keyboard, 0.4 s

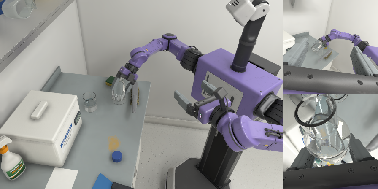R -100 804 955, -49 73 -47, 75 63 20, 71. L 169 479 578, -45 7 89, 89 -5 45, 94. Camera 958, 2 65 76, 100 -3 0

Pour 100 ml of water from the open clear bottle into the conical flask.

R> r3 s1 k3 x10
